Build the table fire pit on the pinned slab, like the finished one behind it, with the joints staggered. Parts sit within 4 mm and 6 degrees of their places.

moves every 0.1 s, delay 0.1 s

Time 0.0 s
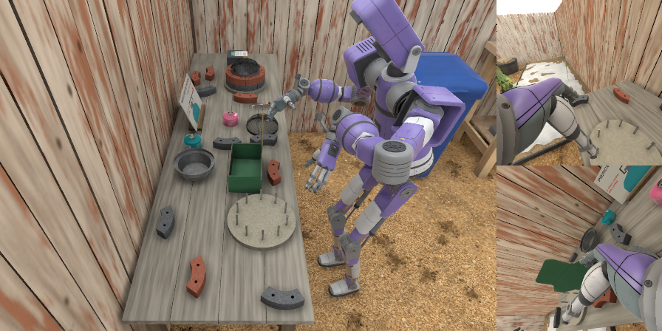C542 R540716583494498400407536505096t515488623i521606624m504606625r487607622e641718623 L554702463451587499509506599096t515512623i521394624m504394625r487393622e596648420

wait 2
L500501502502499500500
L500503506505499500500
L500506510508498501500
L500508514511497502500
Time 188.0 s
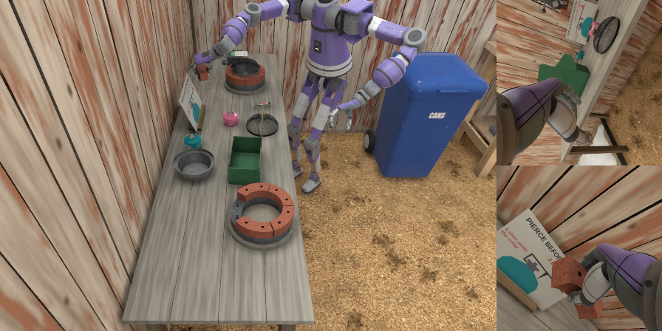C542 R441713670482592535402485490039t514517625i521571625m504572625r488571622e507657723 L611739587482579441598515491061t515491625i521415626m504415626r488414622e693658640

B503505500
R501499499 B505507500
B505509500
B506511500
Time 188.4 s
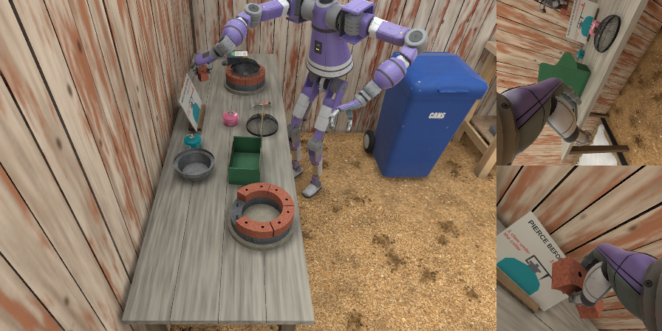C542 R441713667482592535402485490039t514517625i521571625m504572625r488571622e507657719 L611739583482579441598515491061t515491625i521415626m504415626r488414622e694658637

Rt500542485m501486495 B507513500
B509514500
B510516500
B511518500
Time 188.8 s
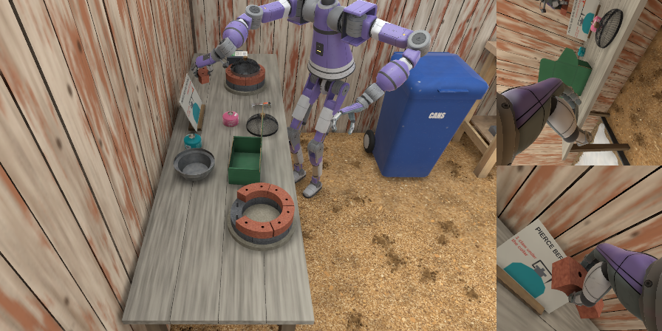C542 R443713660482592535402485490039t514517625i521571625m505572625r488571622e509657712 L613739577482579441598515491061t515491625i521415626m504415626r488414622e695658630

B512520499
Rt501542485i500479494 B513521499
B513523500
B514525500
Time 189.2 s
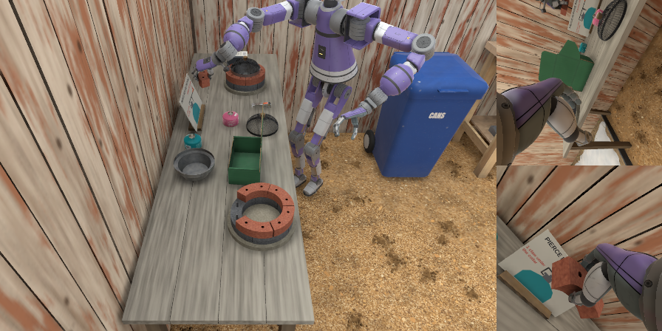C542 R445713648482592535402485490039t514517625i522571625m505572625r488571622e510657702 L615739565482579441598515491061t515491625i521415626m504415626r488414622e697658620

B516527500
R501498499 B517528500
B518529500
Rt502542485m500486495r500492497 B518531499
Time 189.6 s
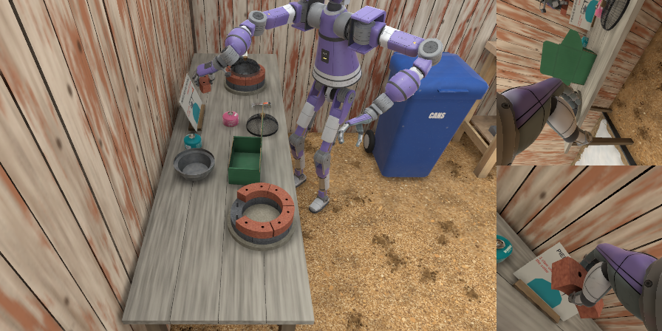C542 R447713636482592535402485490039t514517625i522571625m505572625r488571622e513657688 L617739552482579441598515491061t515491625i521415626m504415626r488414622e699658606

B518531499
B520533500
Rt502542485r500494498 B521534500
B521536500
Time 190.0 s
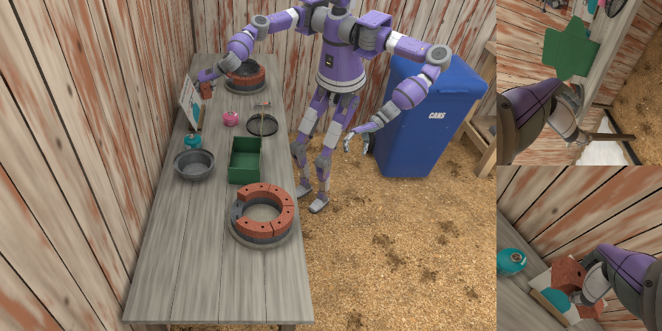C542 R450713618482592535402485490039t515517625i522571625m505572625r488571621e516657672 L620739534482579441598515490061t515491625i521415626m504415626r488414622e702658589

B521536500
B522537500
B522538499
B523538499
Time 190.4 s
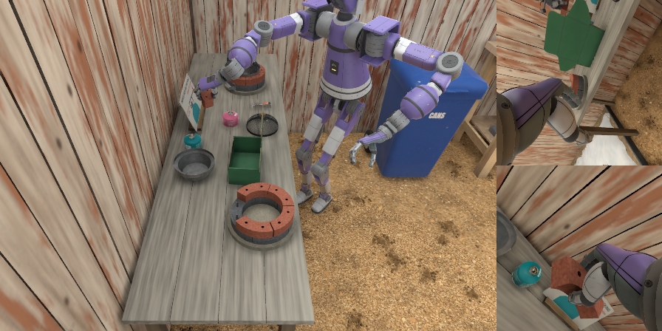C542 R453713602482592535402485490039t515517625i522571625m505572625r488571621e519657654 L623739518482579441598515490061t515491625i521415626m504415626r488414622e705658571

B524540500
B523540500
B523540500
B524540499
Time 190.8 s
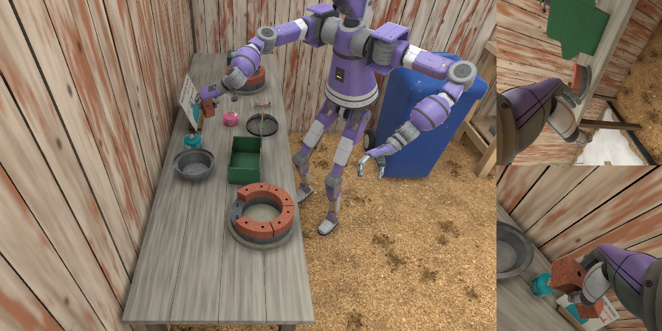C542 R457713582482592535402485490039t515517625i522571625m505572625r488571621e523657634 L626739498482579441598515490061t515491625i521415626m504415626r488414622e709658551

B524540499
B525541500
B525542500
B524541500
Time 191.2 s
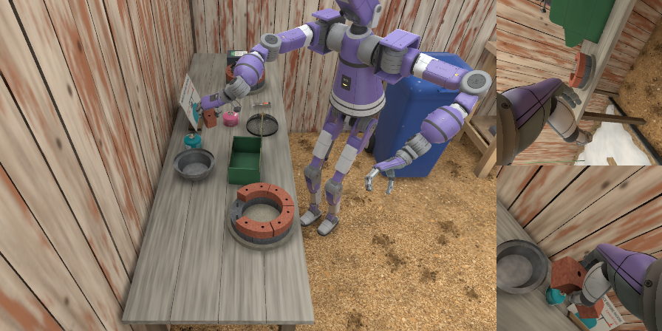C542 R460713562482592535402485490039t515517625i522571625m505572625r488571621e526657614 L629739477482579441598515490061t515491625i521415626m504415626r488414622e712658531

B524541499
B524540499
B524540500
B524540500
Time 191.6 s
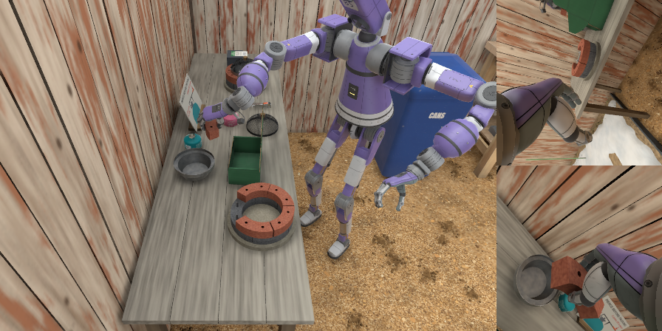C542 R464713539482592535402485490039t515517625i522571625m505572625r488571621e530657594 L633739455482579441598515490061t515491625i521415626m504415626r488414622e716658510

B523539500
B523539499
B523539500
Rt503542485 B522538500
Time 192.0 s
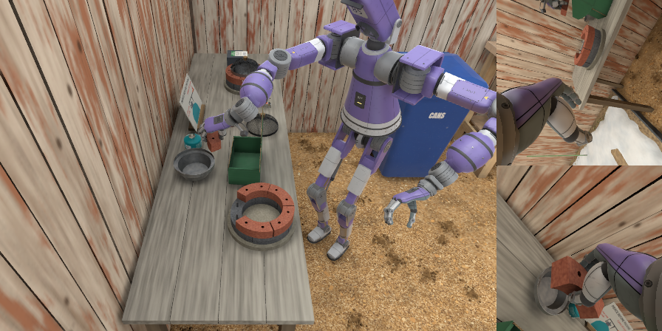C542 R467713523482592535402485491039t515517625i522571625m505572625r488571621e533657575 L636739438482579441598515490061t515491625i521415626m504415626r488414622e719658491

B522536500
B521535499
B521535499
B520534500
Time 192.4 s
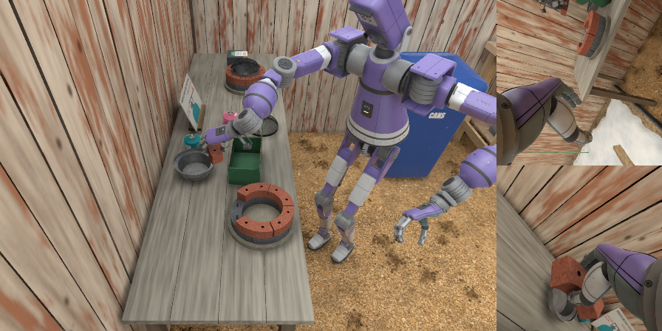C542 R470713503482592535402485491039t516517625i522571625m505572625r488571621e536657557 L639739418481579441598515490061t515491625i521415626m504415626r488414622e722658473

B519533500
B518531500
B518529500
B517529500
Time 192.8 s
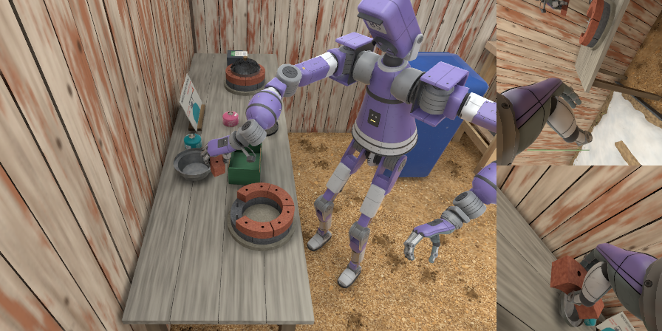C542 R473713490482592535402485491039t516517625i522571625m505572625r488571621e539657542 L642739405481579441598515490061t515491625i521415626m504415626r488414622e725658458

B516527499
B515525499
B515524500
B513522500
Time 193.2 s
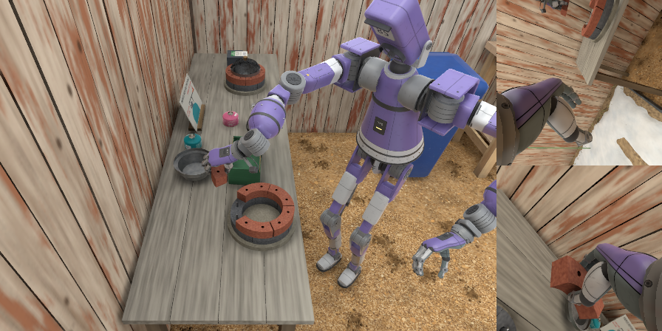C542 R475713475482592536402485491039t516517625i522571625m505572625r488571621e541657529 L644739390481579441598515490061t515491625i521415626m504415626r488414622e727658445

B512521500
B511519500
B510517500
B509515500
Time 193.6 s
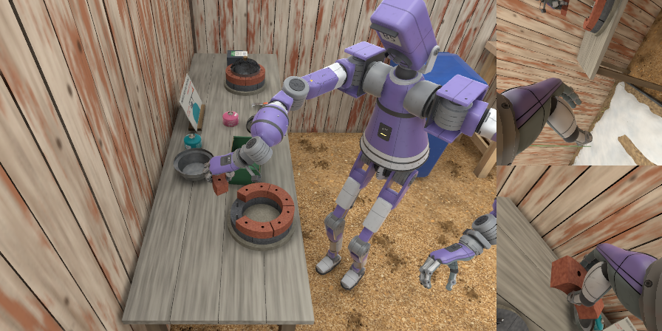C542 R476713466482592536402485491039t516517625i522571625m505572625r488571621e543657519 L645739381481579441598515490061t515491625i521415626m504415626r488414622e728658435

Rt500542485m500486495r501495499 B508513500
B507511500
B505509500
B504508500
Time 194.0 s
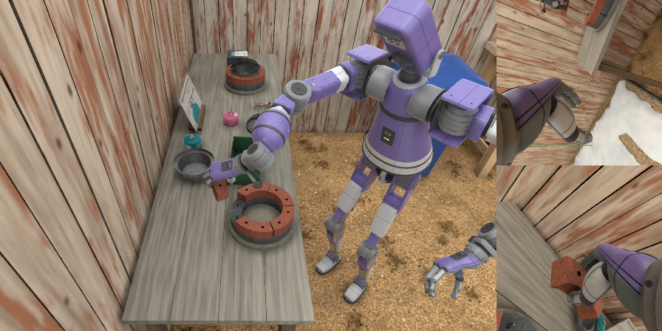C542 R477713462482592536402485491039t516517625i522571625m504572625r488571621e544657514 L646739376481579441598515490061t515491625i521415626m504415626r488414622e729658429

B503506500
B503504500
hold
hold
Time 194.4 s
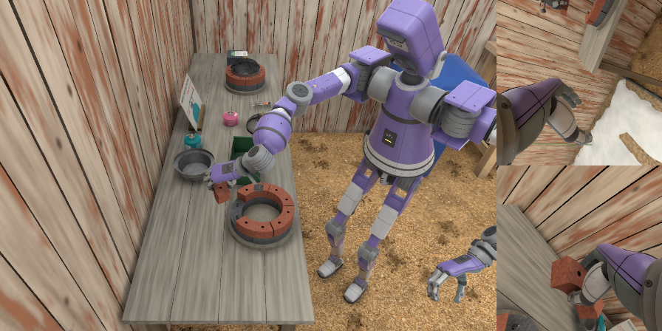C542 R477713459482592536402485491039t516517625i522571625m504572625r488571621e544657511 L646739374481579441598515490061t515491625i521415626m504415626r488414622e730658427

hold
hold
hold
hold
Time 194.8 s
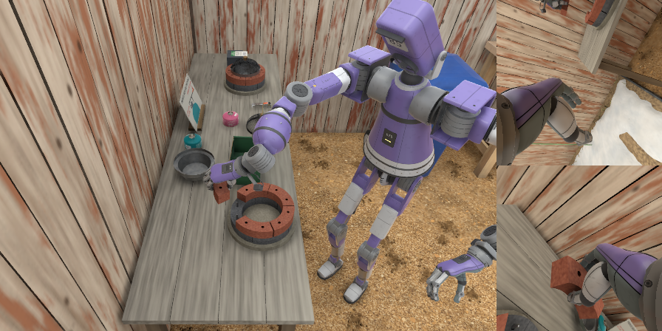C542 R477713460482592536402485491039t516517625i522571625m504572625r488571621e544657512 L646739375481579441598515490061t515491625i521415626m504415626r488414622e730658427

hold
hold
R504502502
R508507505
R514519511
